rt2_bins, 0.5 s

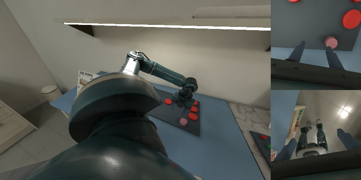R 327 -131 403, 0 0 -100, 0 -100 0, 110. L 411 377 104, 4 4 -100, 60 -80 -1, 57. Base. Head 75 39. Camera 51 83 571, 20 76 -62, 97 -25 0

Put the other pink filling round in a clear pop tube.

0 128 128 128 128 128 128 0 154 95 110 127 128 110 123 128 128 128 128 128
